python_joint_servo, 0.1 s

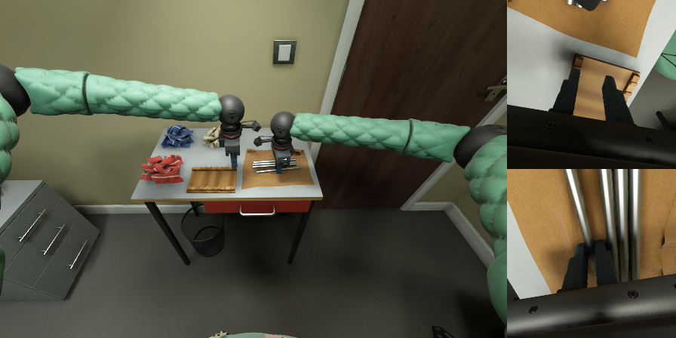R joints 76 39 -92 107 76 -83 -28, 720 -100 814, 0 0 -100, 99 14 0, 11. L joints 94 35 -108 111 87 -75 -10, 699 70 882, 0 0 -100, -100 -7 0, 30. Torso joints 658. Base. Head 0 46. Camera 145 0 1418, 69 0 -72, 0 -100 0
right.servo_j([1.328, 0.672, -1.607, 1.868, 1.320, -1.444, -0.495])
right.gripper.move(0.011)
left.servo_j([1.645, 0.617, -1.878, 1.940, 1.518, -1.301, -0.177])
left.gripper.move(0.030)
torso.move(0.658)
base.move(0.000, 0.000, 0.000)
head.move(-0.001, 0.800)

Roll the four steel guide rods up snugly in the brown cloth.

right.servo_j([1.332, 0.671, -1.603, 1.869, 1.325, -1.449, -0.495])
right.gripper.move(0.000)
